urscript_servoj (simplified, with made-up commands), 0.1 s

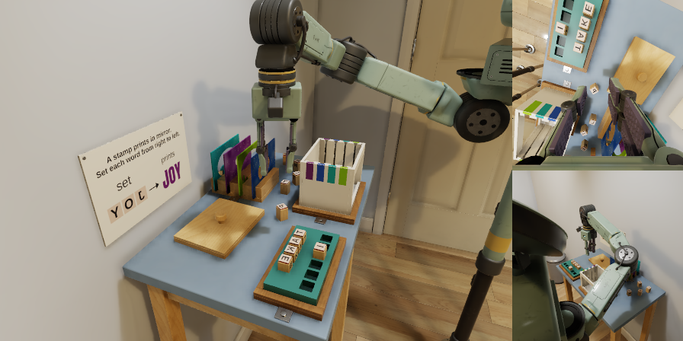R joints -23 110 -79 77 -72 105 -21, 465 508 163, 0 1 -100, 81 59 1, 33. Torso joints 554. Base. Camera 118 951 420, 60 -67 -44, -75 -66 -3
servoj([-0.4069, 1.9277, -1.3712, 1.3422, -1.2600, 1.8256, -0.3722])
rq_move(184)
set_torso([0.554])
set_base([0.000, 0.000, 0.0000])

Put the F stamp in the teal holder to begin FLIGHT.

servoj([-0.2691, 1.8979, -1.3151, 1.4146, -1.2698, 1.8612, -0.5890])
set_base([0.000, 0.000, 0.0002])
